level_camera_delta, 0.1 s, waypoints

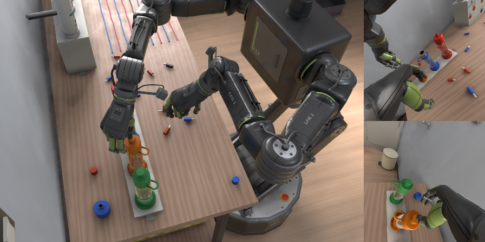R -160 907 577, 1 100 1, -41 2 -91, 33, tips 15 23 125, 24 70 125, 6 71 125, -10 40 66, -21 39 60. L 9 918 698, 0 100 2, 100 0 10, 60, tips 15 -9 124, 24 -84 125, 7 -85 126, -10 -40 66, -21 -39 60. Base. Camera 1120, 0 81 58, 100 0 0

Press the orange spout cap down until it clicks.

R499494500499500501499t500501501i500501500m500501500r500500499l500500500 L500500500498500500501t500500500i500500500m500500500r500499499l500500500 B500500500
